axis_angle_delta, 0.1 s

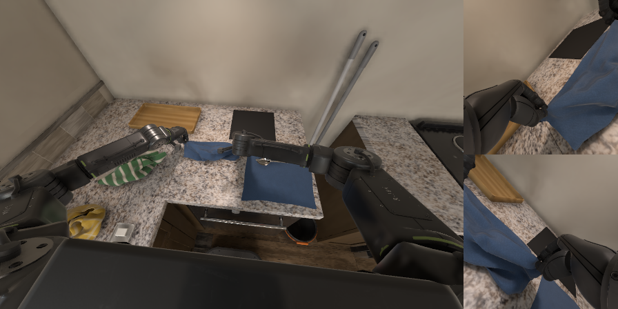R 568 33 990, 15 2 -99, 98 15 15, 0, tips 14 43 100, 17 51 106, 4 46 104, -10 43 102, -23 44 92. L 574 273 986, 16 -4 -99, -96 23 -16, 0, tips 13 -39 102, 18 -47 107, 3 -43 104, -11 -38 103, -24 -40 92. Base. Head 6 54. Camera 127 9 1542, 58 6 -81, 10 -100 0

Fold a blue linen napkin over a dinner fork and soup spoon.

right position: -1.9 -0.1 0.7; rotation: 0.29 -0.76 0.58 2.2; thumb: 0.3 2.2 -1.4; index: 0.0 -2.1 -0.9; middle: 0.0 -0.7 -0.4; ring: 0.0 0.0 0.0; little: 0.0 0.0 0.0
left position: -2.4 0.4 1.1; rotation: -0.15 -0.69 0.71 2.1; thumb: 0.5 -2.7 -1.7; index: -0.2 2.4 -1.1; middle: 0.1 0.8 -0.4; ring: 0.0 0.0 0.0; little: 0.0 0.1 0.0
base: 0.0 0.0 0.0
